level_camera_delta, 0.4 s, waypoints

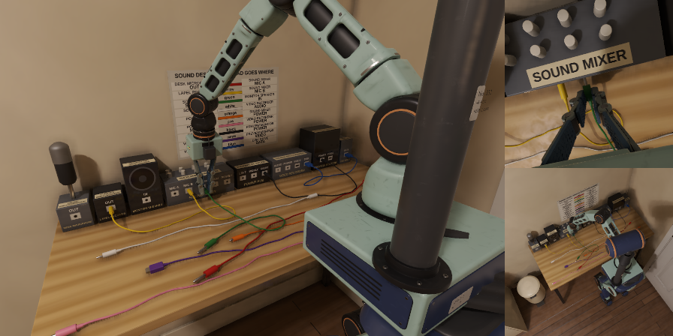R -160 380 809, -8 99 15, 87 0 48, 14. Base. Camera 437, -1 36 93, 100 2 0

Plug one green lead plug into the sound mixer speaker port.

R490499517501500501494 B500500500
